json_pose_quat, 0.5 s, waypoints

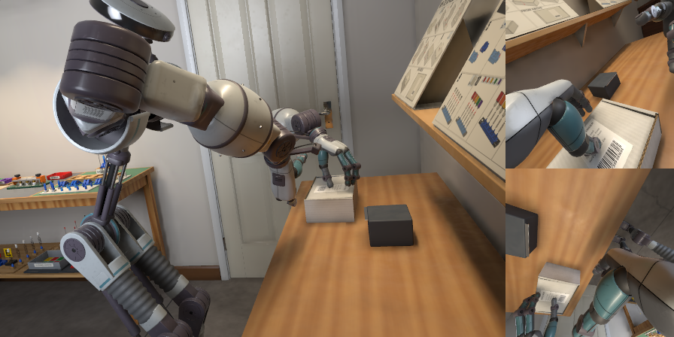R 544 -36 176, 16 97 -20, -30 -15 -94, 82, tips 21 -12 152, 21 127 153, 9 54 93. L 652 164 107, 12 -21 -97, -78 59 -22, 61, tips 21 -18 153, 30 -99 155, 6 -99 154. Base. Camera 706 -1168 495, -24 94 -23, 97 22 -13
{"right": {"position": [0.544, -0.036, 0.176], "rotation": [0.632, -0.756, 0.167, 0.035], "gripper": 0.082, "thumb": [0.021, -0.012, 0.152], "index": [0.021, 0.127, 0.153], "middle": [0.009, 0.054, 0.093]}, "left": {"position": [0.652, 0.164, 0.107], "rotation": [0.007, -0.438, 0.891, -0.122], "gripper": 0.061, "thumb": [0.021, -0.018, 0.153], "index": [0.030, -0.099, 0.155], "middle": [0.006, -0.099, 0.154]}, "base": [0.000, 0.000, 0.000]}

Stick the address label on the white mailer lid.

{"right": {"position": [0.546, -0.036, 0.174], "thumb": [0.021, -0.012, 0.153], "index": [0.021, 0.128, 0.154]}, "left": {"position": [0.638, 0.164, 0.106], "rotation": [0.004, -0.437, 0.891, -0.120], "gripper": 0.062, "thumb": [0.021, -0.017, 0.153]}}
